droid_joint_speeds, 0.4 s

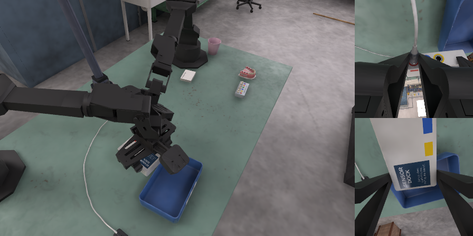R joints 43 32 64 1 85 44, 427 -124 115, -3 1 -100, 3 100 1, 63. L joints 59 33 71 16 42 -41, 343 -80 112, 13 -58 -81, 99 3 14, 12. Camera 665 -290 608, -44 50 -75, 74 67 2

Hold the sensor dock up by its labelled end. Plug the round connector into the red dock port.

[0.00, 0.00, 0.00, 0.00, 0.00, 0.00, 0.14, 0.00, 0.00, 0.00, 0.00, 0.00, 0.00, 0.60]
